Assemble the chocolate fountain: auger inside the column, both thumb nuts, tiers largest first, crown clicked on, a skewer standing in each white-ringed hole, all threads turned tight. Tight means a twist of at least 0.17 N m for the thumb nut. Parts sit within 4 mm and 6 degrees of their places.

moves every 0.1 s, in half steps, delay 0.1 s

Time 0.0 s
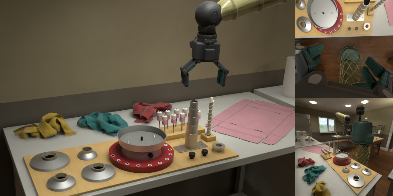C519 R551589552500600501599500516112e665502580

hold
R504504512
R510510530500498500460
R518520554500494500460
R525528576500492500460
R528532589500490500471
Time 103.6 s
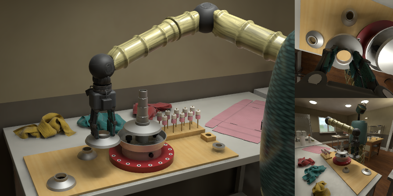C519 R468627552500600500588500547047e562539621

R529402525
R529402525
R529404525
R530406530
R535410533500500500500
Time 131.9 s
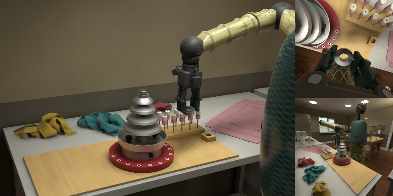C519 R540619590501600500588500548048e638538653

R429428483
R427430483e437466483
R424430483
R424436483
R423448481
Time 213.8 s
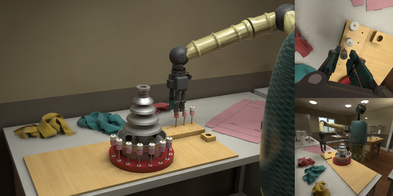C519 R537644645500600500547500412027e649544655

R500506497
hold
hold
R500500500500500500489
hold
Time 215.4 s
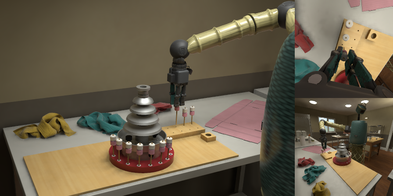C519 R537634638500600500552500414018e650540654

R484496397502470499500e460486498
R483496395500466500500e458488497
R485496398498464501500
R486496403497464500500
R486498403497464500500
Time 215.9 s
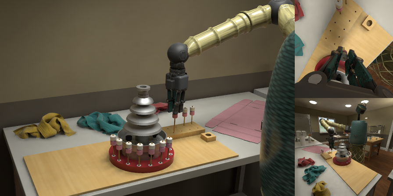C519 R533633610500600501576500435018e638536652

R485498401500464500500
R484496399500464500500
R486496403498468501500e437490487
R489498416498476501500e446494488
R490498434498484501500e453494488
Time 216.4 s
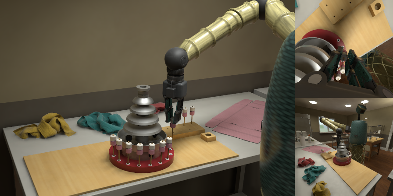C519 R530633584500600501592501461018e620531649

R492498453498490501500
R496498468500494500500
R498500484
R499500496
R500500500497500500500
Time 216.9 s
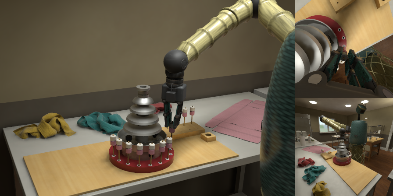C519 R528633576500600501594501466018e614530647

hold
R500500500500500500500
hold
R499508498503500500500
R499518498
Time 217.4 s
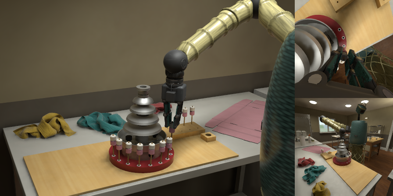C519 R528633576500600501594501466018e614530647

R500524500503500500500
R500522500
R502518499
R502514499
R500512500
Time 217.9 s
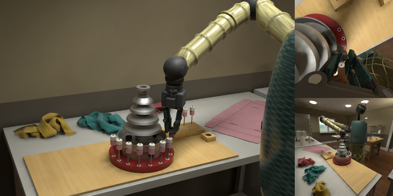C519 R529639576500600502594501466018e612532647

R500510500
R500506500
hold
hold
R503508500
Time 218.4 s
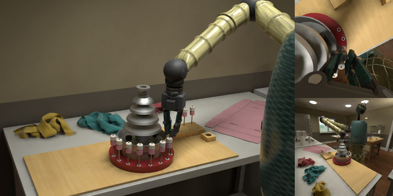C519 R529640576500600502594501466018e611533647

R506514501
R504516502
R503514500
R502510499
R502504499500500497500
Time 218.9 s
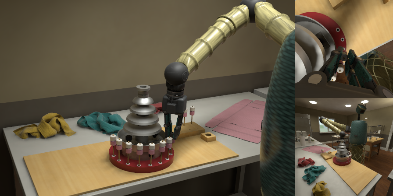C519 R529644577499600502594501466018e611535647

hold
R500500500500500500510
hold
R500500500500500500508
R499500498
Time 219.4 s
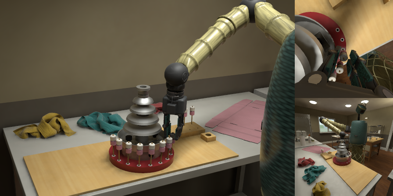C519 R529644577499600502594501466027e611535647

R499496498
R500478497
R502460503
R507456530502506499500
R516464561499514498500e567498515
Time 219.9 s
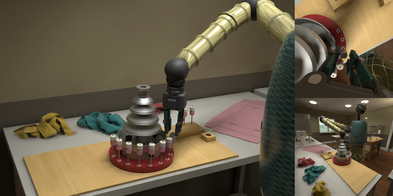C519 R530637579500600503593501464027e616531648

R521478584499520498500e584512521
R525494599500526500500
R525502602500530500500
R525502599500534500500
R527502598502536499500
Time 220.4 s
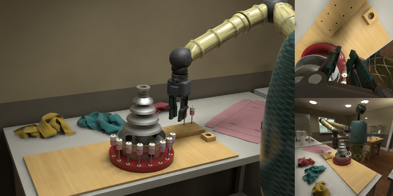C519 R536635606500600501581500442027e639536653

R525502599502536499500
R525502599500536500500
R525502599500534500500e561524504
R526502596502530499500e552524503
R522502591503526500500e544520502
